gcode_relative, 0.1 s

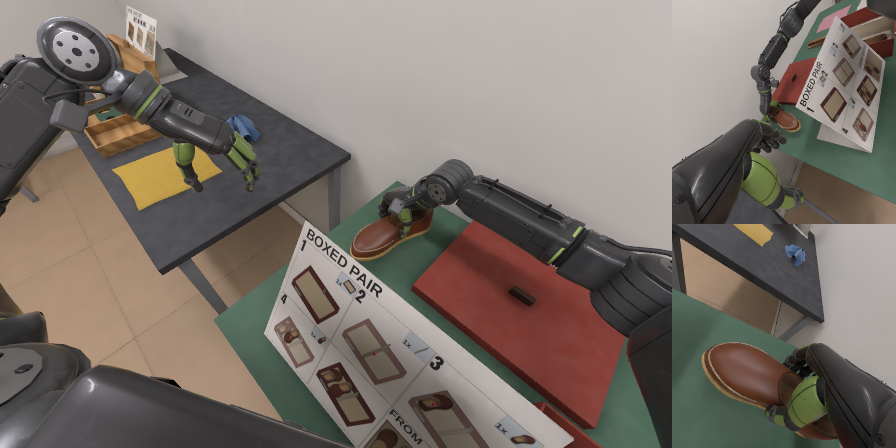R 564 -5 93, -6 -6 -100, 71 70 -9, 56, tips 17 13 125, 20 86 125, 3 84 125, -13 81 121, -28 80 109. L 388 302 310, -1 0 -100, -34 94 0, 72, tips 15 -3 124, 21 -90 126, 4 -90 125, -12 -91 122, -27 -93 108. Base. Head 15 49. Camera 99 23 618, 62 17 -76, 26 -96 0

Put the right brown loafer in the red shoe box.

T1 G91 G1 X-10.7 Y-17.6 Z7.7 A0.0 B-0.1 C1.6 S41.6
T2 G91 G1 X-0.3 Y0.2 Z0.1 A0.0 B0.0 C0.0 S71.8
